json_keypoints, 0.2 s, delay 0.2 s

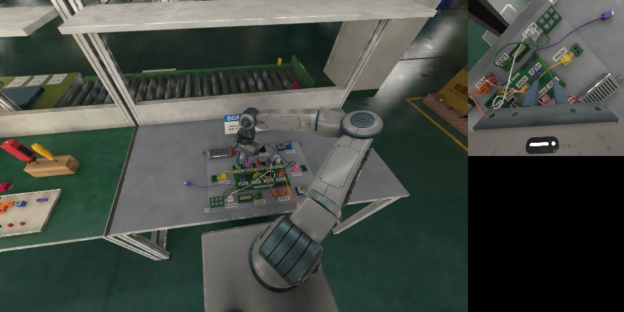R 470 30 128, -20 16 -97, 65 76 -1, 27. Base. Camera -3 138 801, 60 -10 -79, -16 -99 0
{"arm": {"points": [493.8, 10.2, 244.2, 454.6, 11.5, 128.4, 485.3, 47.6, 128.1]}, "base": [0.0, 0.0, 0.000]}

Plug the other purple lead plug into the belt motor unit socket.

{"arm": {"points": [497.2, 41.8, 232.5, 446.1, 70.3, 125.0, 484.0, 98.8, 125.1]}, "base": [-0.2, 0.0, 0.000]}
